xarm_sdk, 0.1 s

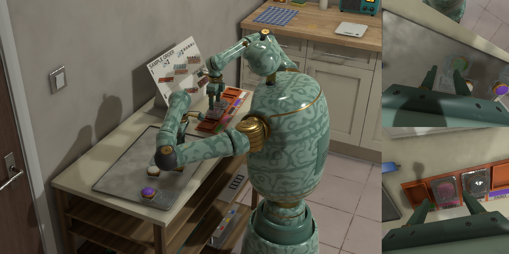R 448 -224 81, 0 0 -100, 8 -100 0, 79. L 411 194 107, 1 -1 -100, -22 98 -1, 40. Base. Camera -431 1733 1275, 39 -76 -53, -89 -45 -1
right.set_servo_cartesian([448.2, -224.0, 80.9, 179.8, 0.0, 4.3])
right.set_gripper_position(608)
left.set_servo_cartesian([410.5, 194.5, 106.9, -179.5, 0.3, -167.5])
left.set_gripper_position(309)
base.move(0.0, 0.0, 0.0)

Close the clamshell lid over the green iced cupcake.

right.set_servo_cartesian([448.2, -224.3, 80.4, 179.8, 0.1, 4.3])
left.set_servo_cartesian([406.1, 213.7, 91.0, -179.4, 0.2, -167.5])
left.set_gripper_position(461)
base.move(0.0, -0.1, 0.0)
